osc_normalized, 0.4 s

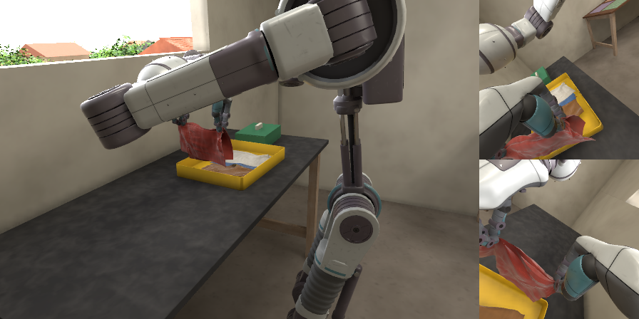R 592 -278 254, 0 1 -100, 24 97 1, 0, tips 18 43 152, 27 59 153, 6 63 153. L 407 -232 254, 0 0 -100, 24 97 0, 0, tips 20 -45 153, 30 -61 154, 6 -59 152. Base. Camera -16 906 565, 28 -90 -35, -96 -29 -3

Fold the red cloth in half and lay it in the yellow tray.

[-0.118, -0.332, -0.005, 0.000, 0.000, 0.000, 1.00, 0.000, 0.000, 0.000, 0.000, 0.000, 0.000, 0.000, 0.000, 0.000, -0.123, -0.337, -0.008, 0.000, 0.000, 0.000, 1.00, 0.000, 0.000, 0.000, 0.000, 0.000, 0.000, 0.000, 0.000, 0.000, 0.000, 0.000, 0.000]
